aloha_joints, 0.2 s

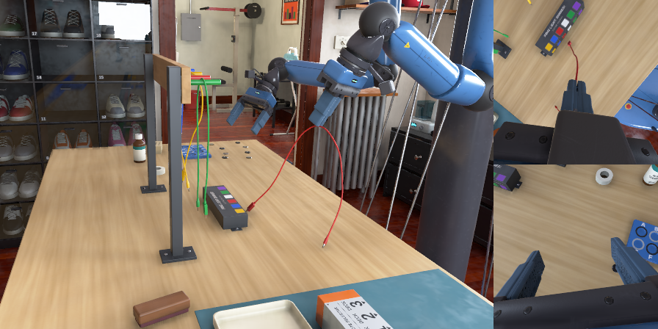R joints 27 -12 108 33 -69 116, 465 -285 131, 61 26 -75, 50 -86 11, 94. L joints 3 -7 128 18 -100 -61, 443 164 237, 36 -29 -89, -87 -45 -21, 1. Torso joints 761. Base. Camera 877 984 407, -31 -91 -29, -95 31 3
[0.045, -0.121, 2.240, 0.317, -1.737, -1.072, 0.01, 0.470, -0.214, 1.885, 0.574, -1.208, 2.026, 1.00, 0.761, 0.000, 0.000, 0.000]

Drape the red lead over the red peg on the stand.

[0.037, 0.020, 2.234, 0.321, -1.851, -1.087, 0.00, 0.470, -0.214, 1.884, 0.574, -1.208, 2.026, 1.00, 0.761, 0.000, 0.000, 0.000]
